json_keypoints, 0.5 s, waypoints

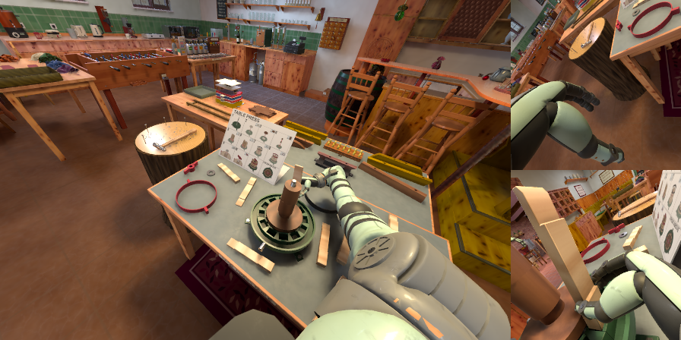R 372 -469 113, -30 92 -24, 95 29 -7, 25, tips 15 19 104, 20 57 106, 6 56 105. L 501 322 222, 0 0 -100, -87 49 0, 66, tips 13 0 104, 20 -78 106, 5 -79 105. Base. Head -36 36. Camera 115 -41 626, 58 -48 -66, -58 -81 7
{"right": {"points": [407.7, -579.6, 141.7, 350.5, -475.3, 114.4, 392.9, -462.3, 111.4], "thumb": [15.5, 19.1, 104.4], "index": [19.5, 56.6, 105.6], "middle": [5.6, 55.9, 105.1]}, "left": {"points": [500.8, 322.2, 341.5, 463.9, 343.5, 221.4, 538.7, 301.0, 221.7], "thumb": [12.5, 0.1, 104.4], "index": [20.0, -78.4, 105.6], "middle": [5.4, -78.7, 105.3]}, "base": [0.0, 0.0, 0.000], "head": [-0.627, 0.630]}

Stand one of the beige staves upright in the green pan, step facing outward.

{"right": {"points": [394.7, -573.4, 146.3, 347.5, -469.0, 107.4, 376.3, -460.3, 107.6], "thumb": [13.4, 41.1, 98.4], "index": [18.3, 44.8, 102.3], "middle": [4.7, 46.3, 101.7]}, "left": {"points": [500.1, 322.2, 341.8, 463.1, 343.6, 221.6, 538.2, 300.9, 222.0], "thumb": [12.5, 0.6, 104.6], "index": [19.8, -79.0, 105.6], "middle": [5.4, -78.2, 105.3]}}
